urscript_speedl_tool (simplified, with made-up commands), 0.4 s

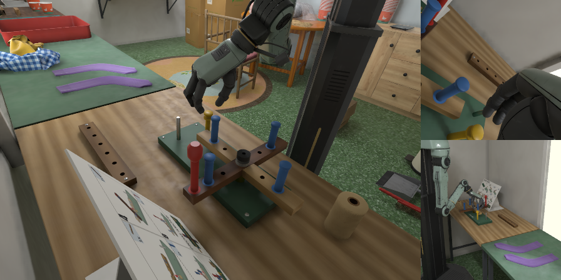R 13 305 585, -9 96 27, -91 3 -41, 38, tips 19 28 149, 31 84 150, 8 85 150, -13 49 79. Base. Camera 448, 3 59 81, 100 -5 0

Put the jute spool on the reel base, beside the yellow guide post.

speedl(in_tool([-0.006, -0.001, -0.018, 0.00, 0.00, 0.00]), a=5)
rq_move(172)
set_thumb([0.000, 0.000, 0.000])
set_index([0.000, 0.000, 0.000])
set_middle([0.000, 0.000, 0.000])
set_ring([0.000, 0.000, 0.000])
set_base([0.000, 0.000, 0.000])
